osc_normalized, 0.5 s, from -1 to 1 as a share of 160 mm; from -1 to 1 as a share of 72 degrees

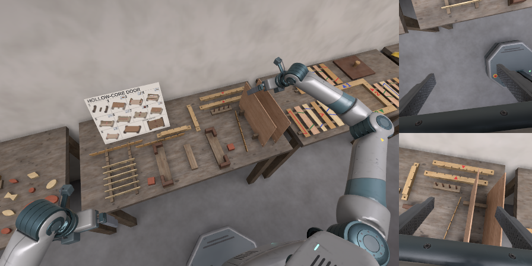R 789 -356 1155, 54 8 -84, 9 -100 -4, 128. L 345 494 1167, 0 0 -100, 0 -100 0, 128. Base. Camera 187 181 1904, 49 -17 -85, -29 -96 2

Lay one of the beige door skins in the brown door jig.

[-0.052, -0.088, -0.037, -0.013, 0.022, -0.013, -1.00, 0.000, -0.002, 0.001, 0.000, 0.000, 0.000, -1.00, 0.000, 0.000, 0.000]
